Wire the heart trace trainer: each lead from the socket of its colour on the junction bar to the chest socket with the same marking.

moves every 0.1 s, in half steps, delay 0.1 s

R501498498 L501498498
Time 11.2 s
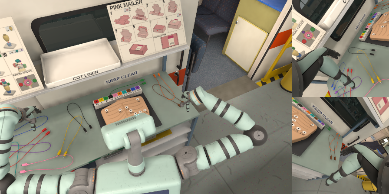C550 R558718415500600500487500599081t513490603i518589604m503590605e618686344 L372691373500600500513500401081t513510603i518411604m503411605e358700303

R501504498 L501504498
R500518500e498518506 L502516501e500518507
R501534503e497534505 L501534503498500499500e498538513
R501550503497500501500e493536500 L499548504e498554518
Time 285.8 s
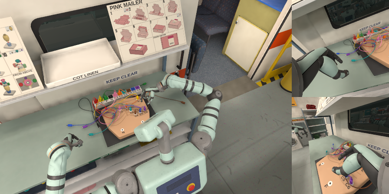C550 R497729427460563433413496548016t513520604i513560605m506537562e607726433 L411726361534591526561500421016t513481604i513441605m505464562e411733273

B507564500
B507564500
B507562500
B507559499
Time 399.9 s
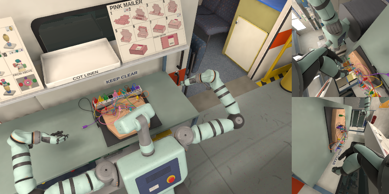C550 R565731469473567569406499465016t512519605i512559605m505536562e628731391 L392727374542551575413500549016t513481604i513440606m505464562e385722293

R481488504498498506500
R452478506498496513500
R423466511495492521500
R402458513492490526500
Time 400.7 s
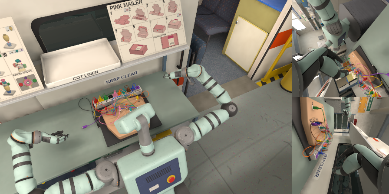C550 R531718473447563556416465459016t512519605i512559605m505536562e619723410 L392727374542551575413500549016t513481604i513440606m505464562e385722293

R389460497476494532500
R386462493472496531500
R386464491467498531500
R385468488464498529500e440472554
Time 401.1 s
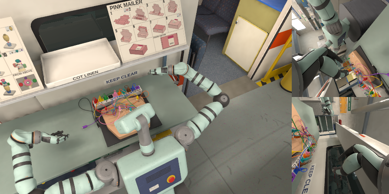C550 R509711472433561543426443466016t512519605i512559605m505536562e612718419 L392727374542551575413500549016t513481604i513440606m505464562e385722293

R386474486459498528500e434472552
R386480483456500526500
R387488482453504524500
R388496480451506520500
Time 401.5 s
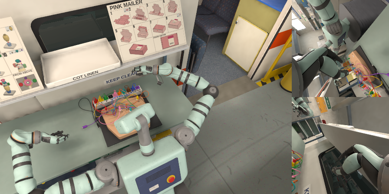C550 R483707469422558524439422487016t512519605i512559605m505536562e598713430 L392727374542551575413500549016t513481604i513440606m505464562e385722293

R392506478449506514500
R396514476449506511500
R398524472448510509500
R400534469447512503500
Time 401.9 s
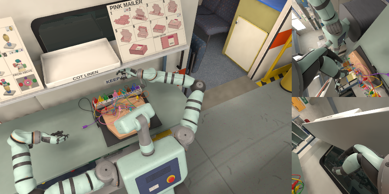C550 R459709463417556505447418522016t512519605i512559605m505536562e581711439 L392727374542551575413500549016t513481604i513440606m505464562e385722293

R406544463448512499500
R411552460447512496500
R418562454450514493500
R424572449451516486500e410498502
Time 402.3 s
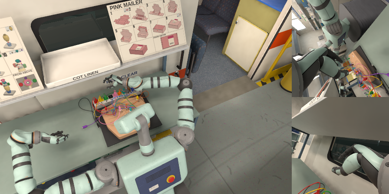C550 R438720455418556490449435556016t512519605i512559605m505536562e562711444 L392727374542551575413500549016t513481604i513440606m505464562e385722293

R433578443455516481500e411492493
R442578436460516480500e413498490
R451580433464516478500e418500486
R459584432465516477500e420498480
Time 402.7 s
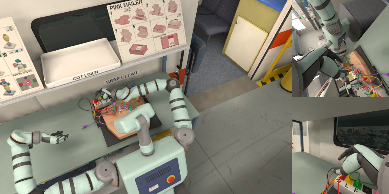C550 R423738442424562480450465579016t512519605i512559605m505536562e543710443 L392727374542551575413500549016t513481604i513440606m505464562e385722293

R467584427469516474500
R473584426475514473500
R471574435481510478500
R471560449487508484500
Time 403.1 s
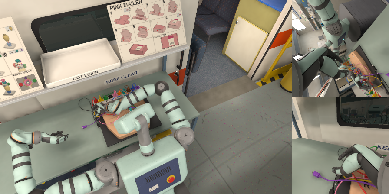C550 R416758426434571473455492589016t512519605i512559605m505536562e526710438 L392727374542551575413500549016t513481604i513440606m505464562e385722292

R481538468491504492500
R491518482498502496500
R498506492
R501498496500500500500e495500497
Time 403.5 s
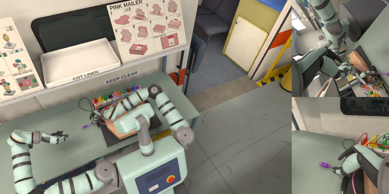C550 R411766420438573472458500591016t512519605i512559605m505536562e517714434 L392727374542551575413500549016t513481604i513440606m505464562e385722293

Re497500498
R503496499
hold
hold
R487508494
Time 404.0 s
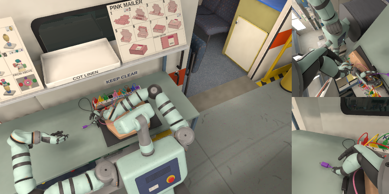C550 R411766420438573471458500591016t512519605i512559605m505536562e516713434 L392727374542551575413500549016t513481604i513440606m505464562e385722292

R473522487
R465528481
R463528480
R474520485e466522482
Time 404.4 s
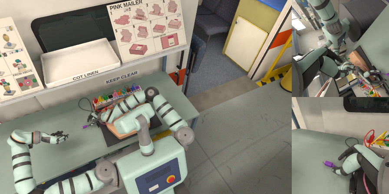C550 R405771417438573471458500591016t512519605i512559605m505536562e508719430 L392727374542551575413500549016t513481604i513440606m505464562e385722293

R487508491e482510488
R498500496
hold
R503500499
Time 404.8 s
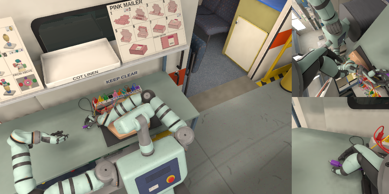C550 R402773416438573471458500591016t513519605i512559605m505536562e506720429 L392727374542551575413500549016t513481604i513440606m505464562e385722292

hold
Rt499503500i500498500
Rt499505500i500496500
hold
Rt499505500i500496500
Rt499505500i500496500
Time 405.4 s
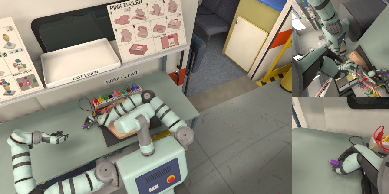C550 R402774416438573471458500591011t514523605i513556605m505536562e506720429 L392727374542551575413500549016t513481604i513440606m505464562e385722293

Rt499505500i500496500
Rt499505500i500495500
Rt499506500i501495500
Rt499506499i501495500
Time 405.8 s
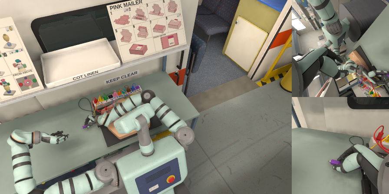C550 R402774416438573471458500591004t514527605i513552605m505536562e506720429 L392727374542551575413500549016t513481604i513440606m505464562e385722293

Rt499502499i500498499
Rt499510497i501491497m500500499
Rt500518493i502483493m500500497
Rt501524489i504478490
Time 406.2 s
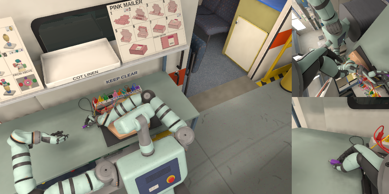C550 R402774416438573471458500591002t514529605i513551605m505536562e506720429 L392727374542551575413500549016t513481604i513440606m505464562e385722293

Rt501523490m500500497
Ri504478490m500500497
hold
Rm500500497
